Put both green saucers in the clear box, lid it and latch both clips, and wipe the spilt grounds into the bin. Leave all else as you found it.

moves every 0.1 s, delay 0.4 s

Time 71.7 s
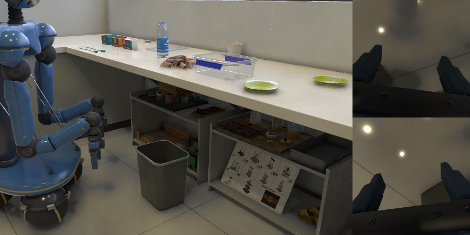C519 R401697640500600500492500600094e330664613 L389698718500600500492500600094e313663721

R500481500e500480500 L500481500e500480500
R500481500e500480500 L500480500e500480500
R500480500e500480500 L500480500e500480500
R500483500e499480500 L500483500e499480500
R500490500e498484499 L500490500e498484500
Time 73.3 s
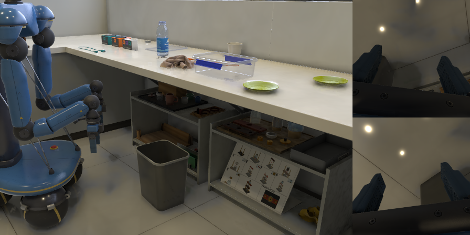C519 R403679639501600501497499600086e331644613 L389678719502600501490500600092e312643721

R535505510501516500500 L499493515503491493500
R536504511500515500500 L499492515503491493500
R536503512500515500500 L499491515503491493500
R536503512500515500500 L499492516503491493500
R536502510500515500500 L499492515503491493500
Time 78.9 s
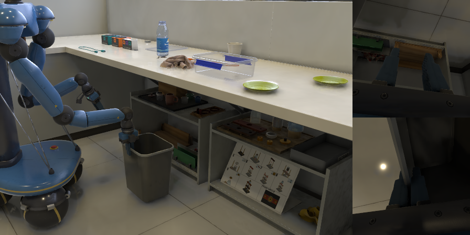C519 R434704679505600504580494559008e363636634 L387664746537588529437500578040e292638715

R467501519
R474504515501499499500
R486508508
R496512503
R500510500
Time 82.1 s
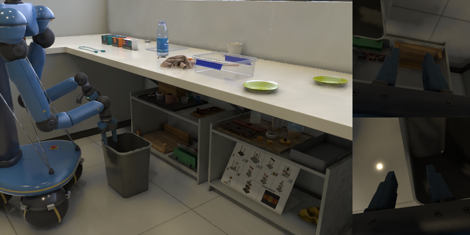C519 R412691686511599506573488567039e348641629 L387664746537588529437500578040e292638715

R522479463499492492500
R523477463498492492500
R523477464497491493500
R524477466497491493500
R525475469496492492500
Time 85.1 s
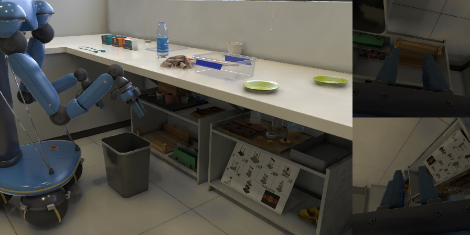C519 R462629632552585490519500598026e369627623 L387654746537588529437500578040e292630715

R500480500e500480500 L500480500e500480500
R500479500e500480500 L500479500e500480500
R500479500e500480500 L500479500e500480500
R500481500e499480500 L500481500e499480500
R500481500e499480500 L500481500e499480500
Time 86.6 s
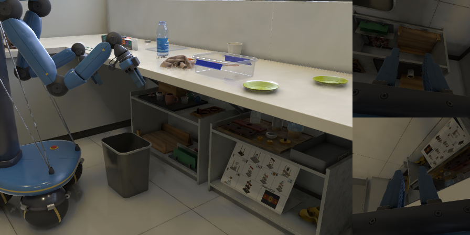C519 R462594632552585490519500598026e370593623 L387619746537588529437500578040e292596715

R500479500e500480500 L500479500e500480500
R500480500e500480500 L500480500e499480500
R499481500e499480500 L500481500e499480500
R499480500e500480500 L500480500e500480500
R500480500e500480500 L500480500e500480500
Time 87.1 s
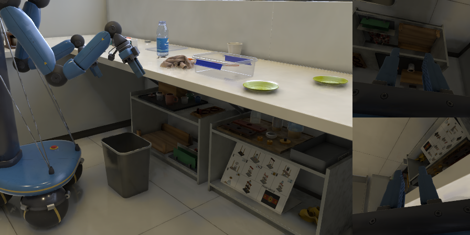C519 R462583632552585490519500598026e370581623 L387609746537588529437500578040e292585715

R500479500e501480500 L500479500e500480500
R500480500e500480500 L500480500e499480500
R500480500e500480500 L500480500e499480500
R500480500e500480500 L500480500e500480500
R500479500e500480500 L500479500e500480500
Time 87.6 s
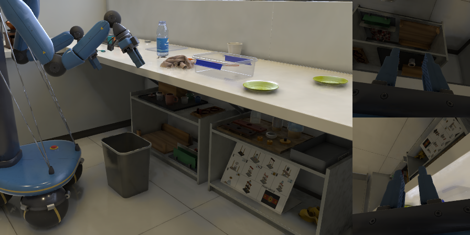C519 R462572633552585490519500598026e370570623 L387598746537588529437500578040e292574715

R500480500e500480500 L500480500e499480500
R500481500e500480500 L500481500e499480500
R500480500e500480500 L500480500e499480500
R500479499e500480500 L500479500e499480500
R500479499e500480500 L500479500e500480500
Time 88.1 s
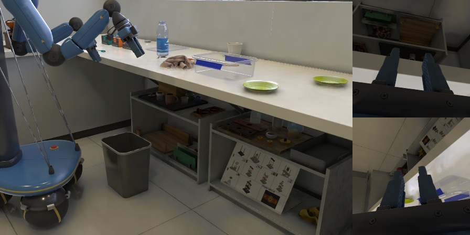C519 R462561633552585490519500598026e370559623 L387586746537588529437500578040e292562715

R500480500e500480500 L500480500e500480500
R500480500e500480500 L500480500e499480500
R500480500e500480500 L500480500e499480500
R499481500e499480500 L500481500e499480500
R499484500e497481500 L500484500e498479500
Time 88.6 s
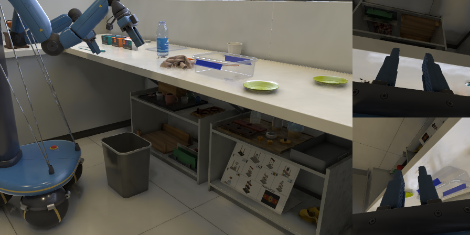C519 R462549632552585490519500598026e370547623 L387574746537588529437500578040e292551715

R500488500e497484500 L499487500e497482500
R500491500e499489500 L499491500e498488500
R500493500e500494500 L500494500e499494500
hold
hold
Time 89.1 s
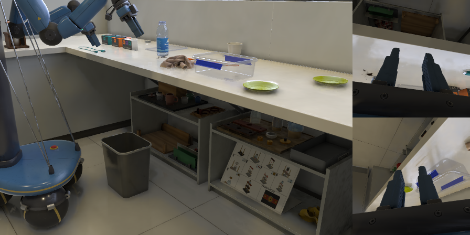C519 R462540632552585490519500598026e369537623 L387566746537588529437500578040e292540715

hold
hold
B500501499
B499507497
B498517493
B497527488
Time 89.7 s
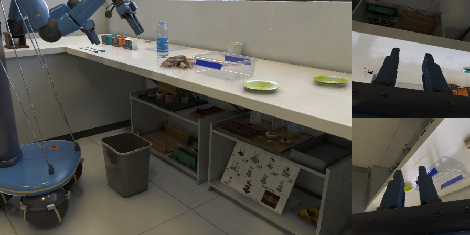C519 R462539632552585490519500598026e369535623 L387564746537588529437500578040e292538715

B497536484
B496543482
B496547479
B496550477
B496551477
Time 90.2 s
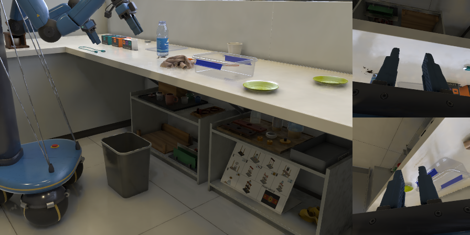C519 R460539636552585489522500598026e365535631 L388564752537588529440500580040e291538726

B495550477
B496548478
B496544480
B497538483
B497530487
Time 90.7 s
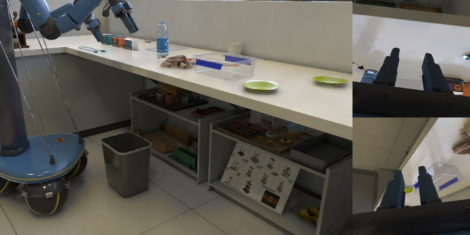C519 R452539653550585484531500595026e358535654 L392564775540588525447500585040e293538755

B498522490
B499512494
hold
hold
L506497503501499500500 B500500500
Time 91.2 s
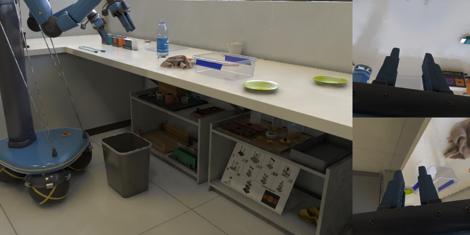C519 R448539664549585480537500593026e355535671 L395564789541588522453500588040e295538775

L514496510501498500500
L524496520500496500500
L531495527501495501500
L534495530501494501500
L535495532500494500500
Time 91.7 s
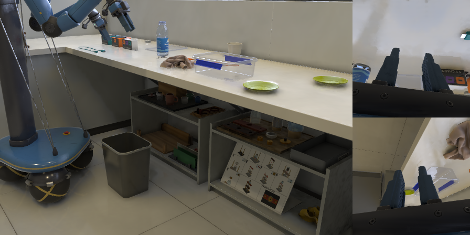C519 R448539663549585481537500593026e354535671 L398563790541588523452499588040e300540775

L534494533500495500500
L534492532501495500500
L534490531501495500500
L535488530500495500500
L535489530500496499500
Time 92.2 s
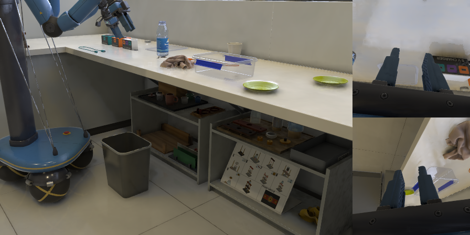C519 R448539664549585481537500593026e354535671 L417561808538588527443499582040e325544776

L534492531500496499500
L532497533500495500500
L530502535500495500500
L528506536500496499500
L525509534500497499500
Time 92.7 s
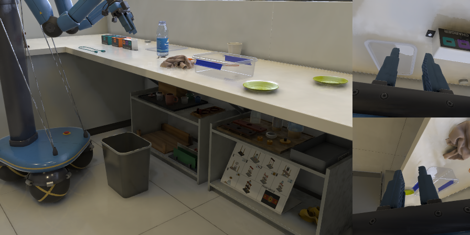C519 R448539664549585481537500593026e354535671 L435556824536588531437499577040e349541784

L518508526500497499500
L511505516
L505503507
hold
hold
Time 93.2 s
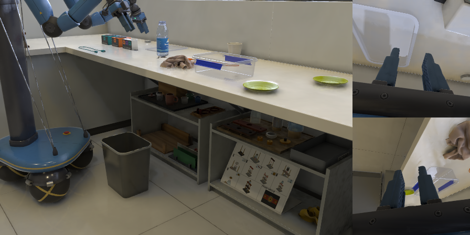C519 R448539664549585480537500593026e354535671 L451559843533589533431499572040e364535793

hold
L503504503500500500492
L508509508
L515515515
L519521520
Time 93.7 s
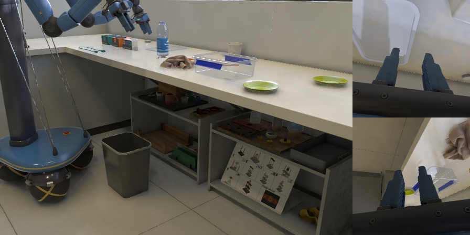C519 R448539664549585480537500593026e354535671 L453560846533588533430500571040e365534794

L522523522
L523523522
L522523522
L520522521
L514518514
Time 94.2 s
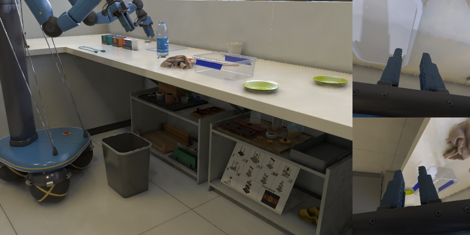C519 R448539664549585481537500593026e354535671 L460568853533588533430500571032e372530799

L507514507
L503512503
L502510502
L501508501500501500500
L501505501
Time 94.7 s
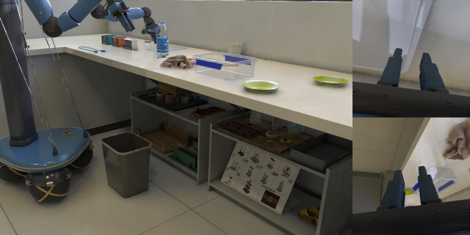C519 R448539664549585480537500593026e354535671 L470580863533588533430500571032e381521806

hold
hold
L500500500500500500468
hold
hold
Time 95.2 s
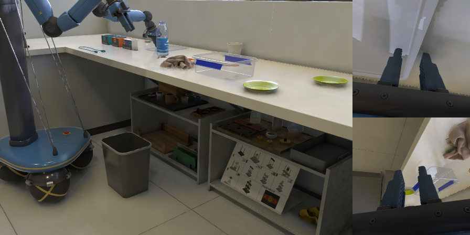C519 R448539664549585480537500593026e354535671 L471585864533588533431500572032e383519807

hold
hold
hold
R499500499 L499499500
R495502497502501499500 L499494500
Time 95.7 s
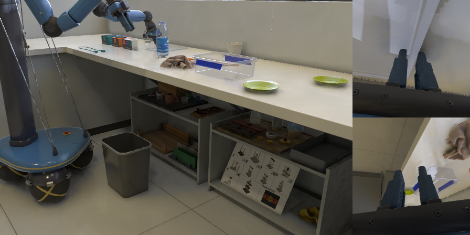C519 R448539664549585480537500593026e354535671 L471585864533588533430500572012e383519807

R490505493505501499500 L500488500
R485508488508502498500 L500479500
R480511485510503498500 L500471499
R476511483511504497500 L502468495
R475512482512504497500 L503469490499501500500
R474513482512504497500 L498468484499503501500
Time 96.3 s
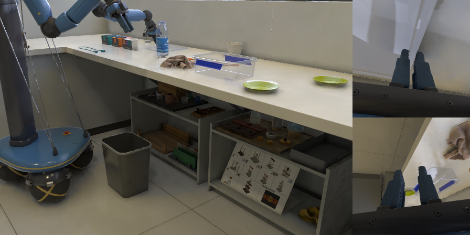C519 R445540662550585484538495592026e350538669 L471581864533588533431500572012e382520806

R475513483512504497500 L490468479498506502500
R474513483512504497500 L479474478498509502500
R474512483512504497500 L470480480499510502500
R474512483511504497500 L464486482499511502500
R475512483511504497500 L461489482499512502500
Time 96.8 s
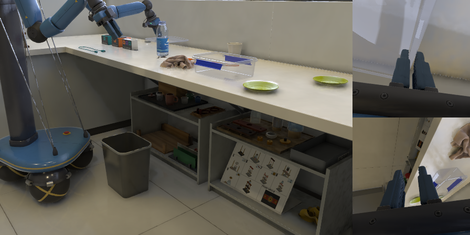C519 R432547652554584499544472586026e333542665 L471564859534589531433500574012e380522804

R475512483512504498500 L460492482499513501500
R475513482512504498500 L459495482499513501500
R475513482511504497500 L459497480500513501500
R475512483511504497500 L460498479500513501500
R475512483512504497500 L461500476499513501500
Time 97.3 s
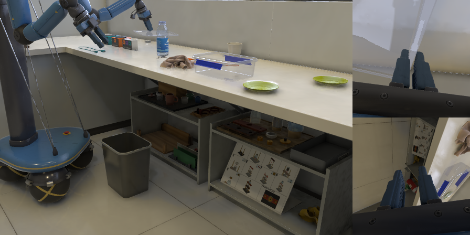C519 R418554642560579514548451573026e319544668 L453554848536591522451499587012e366533798

R475512483512504497500 L464503473499513500500
R475512483511504498500 L469505468500513499500
R475512483511505498500 L474506463500513498500
R475512484512505497500 L479507459500512497500
R474512485512504497500 L483506456500512497500
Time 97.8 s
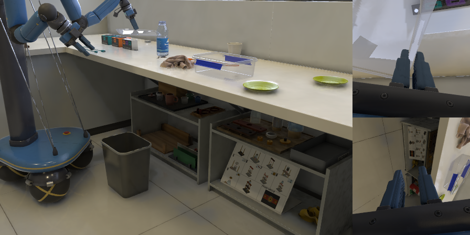C519 R402562632566570528549432554026e313544673 L429553834540591511476499597012e348541790

R475511486511504497500 L484504456499513498500
R477510487509504497500 L483502459499512498500
R482508490507503498500 L486501469499509498500
R487505493505503499500 L490500480499507499500
R494503497503502499500 L495500491
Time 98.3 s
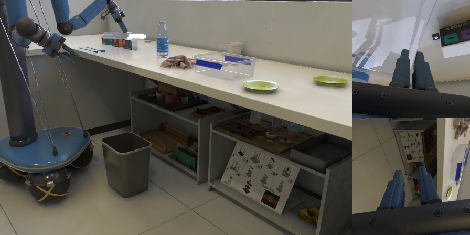C519 R389568624572559536549420535026e314544674 L418556813545589502498499600012e330544778

R499501500501500500500
L501500500
hold
hold
B501494503
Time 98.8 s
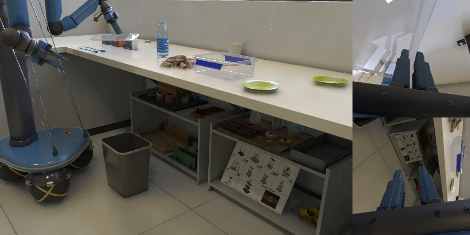C519 R382571620576552538547415523026e314544674 L412556801547588495511499599012e322544774

B502482508
B504469514
B505459518
B506451521
B507446523
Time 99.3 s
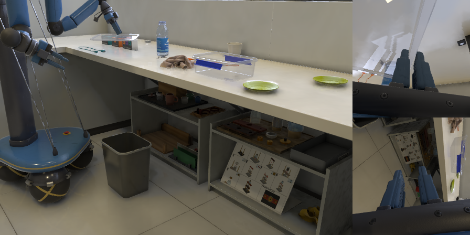C519 R383571619575553539547415524026e315544671 L412557801547588495510500599012e322544771

B508446524
B507448524
B506453522
B505460519
B504469514
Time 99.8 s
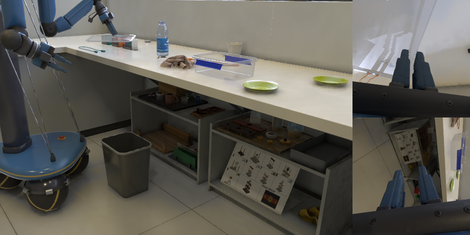C519 R392571599572553544545415528026e321544644 L407556782547588499502499600012e319544745

B503480509
hold
B502496503
R499498503 B505490506
B509481511
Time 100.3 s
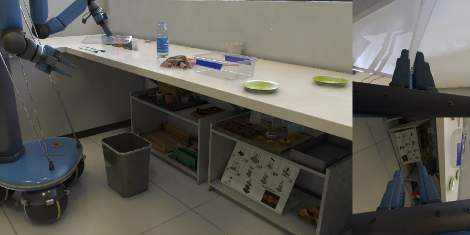C519 R402571582569553550543415531026e326544625 L403556766547588503495499600012e319544725

B513472515
B517464519
B520458523
B523454527
B526450529
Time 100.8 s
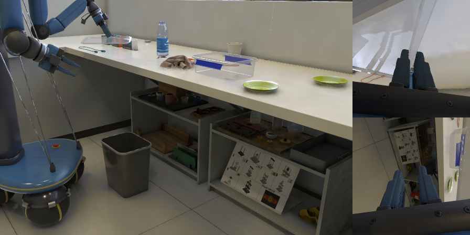C519 R407570581568553551542415533026e332544619 L403557765547588503492500600012e321544719

B527447531
B529444533
B530441535
B531440535
B531440535
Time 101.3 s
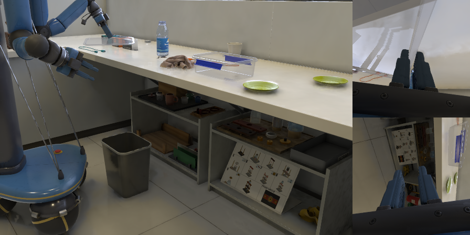C519 R430571566562553558539415536026e353544596 L409556749546588508482500598012e331544694

B530441534
B529443533
B527446531
B525450529
B523455527
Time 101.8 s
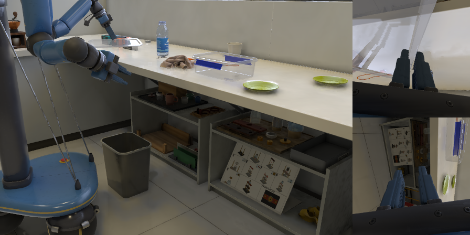C519 R467571551553553566533415541026e383544571 L419556728544588515468500595012e348544665

B520461523
B517467519
B513473516
B509481512
B505489507
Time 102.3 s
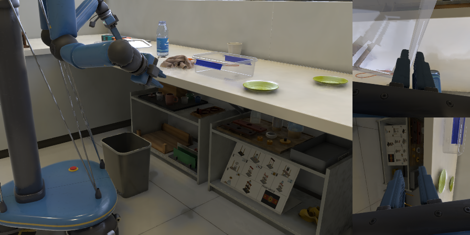C519 R493571543546553572529415545026e410544554 L427556715542588520459499591012e365544644

L498500501 B502495502
B504496502
B510492504
B518486508
B525480510
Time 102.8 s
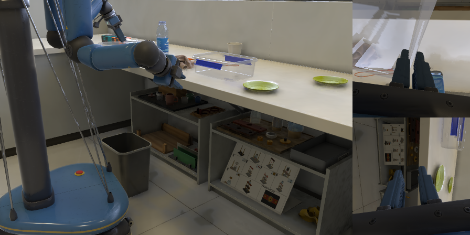C519 R505571541542553574527415546026e419544549 L431556710541588522454499589012e371544637

B531475513
B535472515
B537470517
B539469517
B540469517
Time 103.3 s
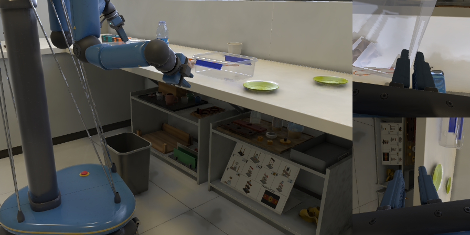C519 R517571543541553574525415547026e434544548 L438556709541588523452500588012e383544635

B540469517
B538470517
B536471516
B532475514
B527479512
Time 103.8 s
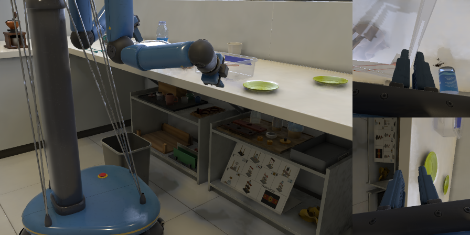C519 R547571546535553577522415548026e463544547 L458556707540588525446500584012e407544629

B520484509
B514489506
B507494504
hold
hold
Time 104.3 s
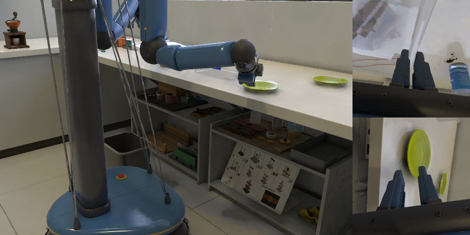C519 R572571551531553579520415549026e486544547 L474556707538588528442499581012e425544627

hold
hold
hold
R502503502500499500500
R503506505500497500500
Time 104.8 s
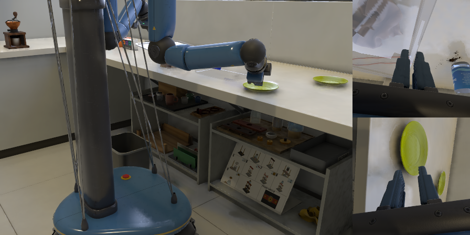C519 R575571552530553579519415549026e489544547 L475556707538588528441500581012e427544626

R505510509500495500500
R507514512500493500500
R509517513500492500500
R509517514500492500500
R507513514500494500500
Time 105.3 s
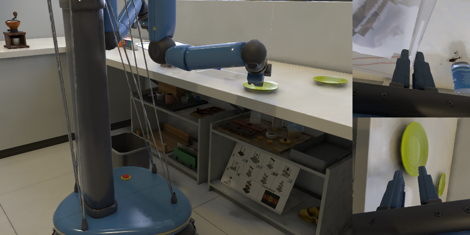C519 R576573554528553580518415550026e491544546 L476556707538588528441500581012e427544626

R505508513499497500500
R503504513
R502501513500499500500
R502501509
R502500506
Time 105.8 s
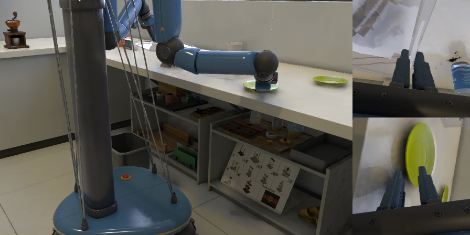C519 R580581562517553583511415552026e497544543 L476556707538588528441500581012e427544626

hold
hold
R500500500500500500474
hold
hold
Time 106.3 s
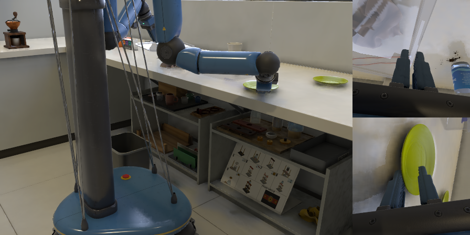C519 R582582567516553583510415552026e497544543 L476556707538588528441500581012e427544626

hold
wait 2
R499499500
R499496500501500500500
R500491500502500500500
R500485500503500499500
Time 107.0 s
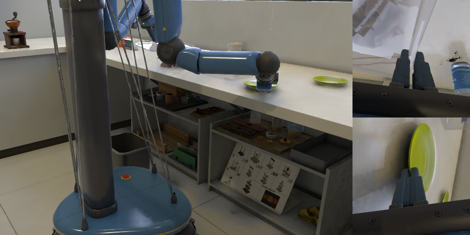C519 R582582567516553583510415552002e497544543 L476556707538588528441500581012e427544626

R500481500503500499500
R500483500503500500500
R500488501
R498488506501498500500
R496485514501496499500
